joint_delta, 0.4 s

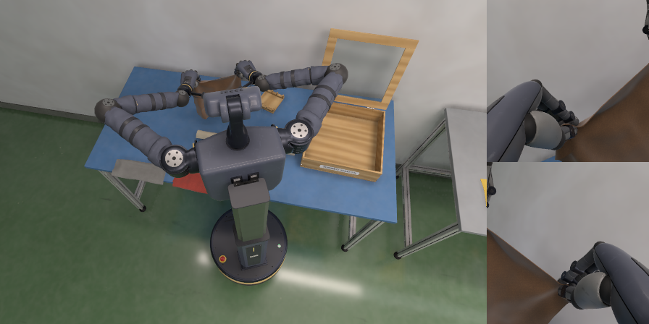R joints 97 48 -113 119 4 -48 101, 599 -101 1212, 53 23 -82, 78 25 58, 0, tips 15 41 125, 22 51 126, 4 49 126, -13 47 122, -27 48 109. L joints 106 44 -124 119 2 -47 111, 600 100 1213, 53 -23 -82, -78 25 -57, 0, tips 14 -40 124, 22 -50 125, 4 -49 125, -12 -47 122, -28 -49 110. Torso joints 885. Base. Camera -489 67 2341, 46 -7 -88, -21 -98 -4

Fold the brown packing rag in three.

R504508500516499491499500t502519493i499488495m500494497r500501500l500501500 L505504500516501487498500t504482493i499511495m501505498 B483500488
